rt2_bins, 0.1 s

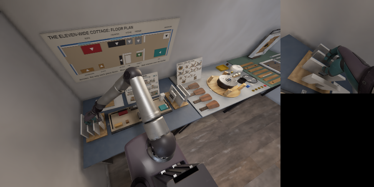R 442 398 167, 0 10 -99, -1 99 10, 22, tips 15 28 125, 23 66 125, 6 65 125, -10 40 66, -21 39 60. Base. Camera 13 128 943, 58 -23 -78, -36 -93 0

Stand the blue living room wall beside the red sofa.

0 129 128 120 129 128 128 196 128 128 128 128 128 128 128 128 128 128 128 128 128 128 128 128 128 128
